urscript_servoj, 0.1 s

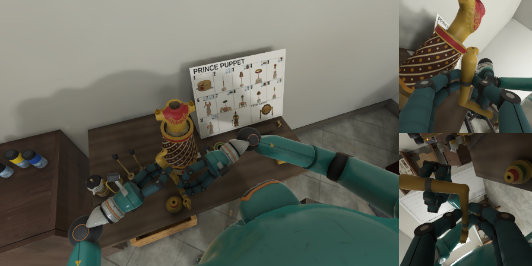R joints 49 24 -52 106 -79 51 -36, 273 164 171, -37 89 -26, -22 -36 -91, 8, tips 0 -14 145, 12 12 146, -12 11 147. L joints -15 29 16 127 -63 57 -127, 323 212 198, 53 -85 2, -68 -41 61, 15, tips 0 18 145, 12 -14 146, -12 -15 146. Torso joints 470. Base. Camera 87 169 709, 55 -13 -82, -18 -98 3
servoj([0.8516, 0.4212, -0.9030, 1.8498, -1.3814, 0.8870, -0.6256]) # right
rq_move(238) # right
set_thumb([0.000, -0.014, 0.145]) # right
set_index([0.012, 0.012, 0.146]) # right
set_middle([-0.012, 0.011, 0.147]) # right
servoj([-0.2644, 0.5024, 0.2739, 2.2178, -1.0950, 0.9868, -2.2219]) # left
rq_move(224) # left
set_thumb([0.000, 0.018, 0.145]) # left
set_index([0.012, -0.014, 0.146]) # left
set_middle([-0.012, -0.015, 0.146]) # left
set_torso([0.470])
set_base([0.000, 0.000, 0.0000])

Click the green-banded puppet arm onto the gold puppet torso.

rq_move(230) # right
set_thumb([0.000, -0.017, 0.145]) # right
set_index([0.012, 0.015, 0.146]) # right
set_middle([-0.012, 0.014, 0.147]) # right
servoj([-0.2644, 0.5019, 0.2742, 2.2174, -1.0939, 0.9879, -2.2218]) # left
rq_move(254) # left
set_thumb([0.000, 0.000, 0.137]) # left
set_index([0.012, 0.000, 0.141]) # left
set_middle([-0.012, -0.001, 0.141]) # left
set_base([0.000, 0.000, 0.0001])
